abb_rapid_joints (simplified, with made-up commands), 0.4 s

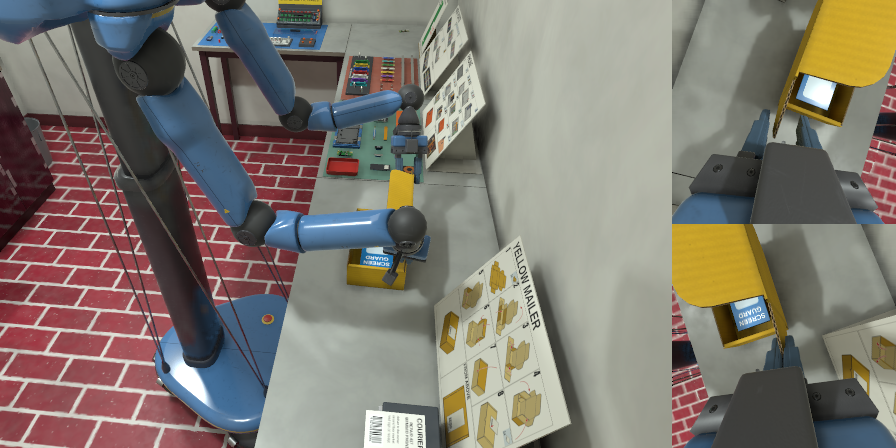R joints 5 17 89 31 -102 -77, 551 -149 965, 7 50 -87, 98 -18 -3, 6. L joints 6 18 87 31 -103 -79, 555 158 966, 6 -49 -87, -99 -16 3, 40. Torso joints 781. Base. Camera 478 -954 1773, -9 74 -66, 99 11 0
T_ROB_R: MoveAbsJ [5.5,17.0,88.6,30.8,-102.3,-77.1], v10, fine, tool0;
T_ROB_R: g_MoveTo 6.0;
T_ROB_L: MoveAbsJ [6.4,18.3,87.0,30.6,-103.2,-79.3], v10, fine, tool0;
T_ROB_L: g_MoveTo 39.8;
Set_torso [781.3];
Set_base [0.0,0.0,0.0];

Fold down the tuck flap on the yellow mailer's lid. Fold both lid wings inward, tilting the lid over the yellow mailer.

T_ROB_R: MoveAbsJ [5.5,17.0,88.6,30.7,-102.3,-77.0], v10, fine, tool0;
T_ROB_R: g_MoveTo 0.0;
T_ROB_L: MoveAbsJ [6.4,18.2,87.0,30.5,-102.9,-78.9], v10, fine, tool0;
T_ROB_L: g_MoveTo 0.0;
Set_base [-0.2,0.0,0.0];
